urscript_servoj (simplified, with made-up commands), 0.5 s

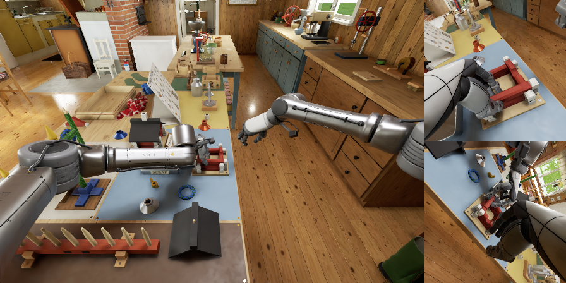R joints 73 50 -71 83 102 -46 -62, 774 -161 153, 40 -1 -92, -6 100 -4, 27, tips 15 29 134, 25 72 136, 7 72 135, -11 44 71. L joints 69 36 -84 87 42 -51 91, 751 27 67, -4 -26 -96, -100 -2 5, 13, tips 16 -35 134, 26 -64 135, 6 -65 135, -11 -46 60. Torso joints 713. Base. Head 0 38. Camera 144 -1 644, 79 0 -62, 0 -100 0
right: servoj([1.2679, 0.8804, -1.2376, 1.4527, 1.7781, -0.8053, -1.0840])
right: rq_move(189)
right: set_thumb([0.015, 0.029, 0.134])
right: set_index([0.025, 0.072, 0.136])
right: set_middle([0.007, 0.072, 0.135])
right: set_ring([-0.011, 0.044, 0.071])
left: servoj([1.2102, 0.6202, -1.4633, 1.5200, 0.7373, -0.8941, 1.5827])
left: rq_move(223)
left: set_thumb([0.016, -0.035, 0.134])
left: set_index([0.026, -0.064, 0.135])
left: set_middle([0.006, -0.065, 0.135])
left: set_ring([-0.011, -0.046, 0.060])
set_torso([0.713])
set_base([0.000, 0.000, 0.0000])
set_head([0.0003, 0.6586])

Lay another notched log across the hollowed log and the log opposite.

left: servoj([1.2099, 0.6209, -1.4631, 1.5194, 0.7380, -0.8932, 1.5814])
left: rq_move(212)
left: set_thumb([0.016, -0.032, 0.134])
left: set_index([0.026, -0.066, 0.135])
left: set_middle([0.007, -0.067, 0.135])
set_head([-0.0014, 0.6589])
